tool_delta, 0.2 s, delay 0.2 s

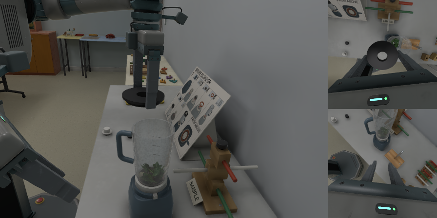R -156 277 277, 34 87 37, 73 0 -68, 44. L -42 206 535, -1 100 1, 37 1 -93, 111. Base. Camera 550, 3 42 91, 100 -6 0

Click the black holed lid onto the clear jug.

R500500500500500500500 L479582520499501500488 B500500500
